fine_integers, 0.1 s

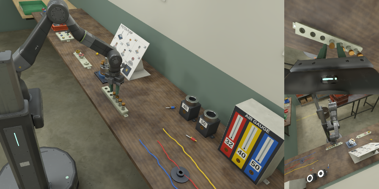R -45 -555 78, 0 0 -100, -79 -61 0, 32. Base. Camera -1176 -236 911, 74 -33 -58, -35 -93 8
-4542,-55485,7750,28155,-13886,26,3229,0,0,0

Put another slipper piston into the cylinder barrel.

-4479,-55467,7084,28145,-13877,18,3229,-3,0,2
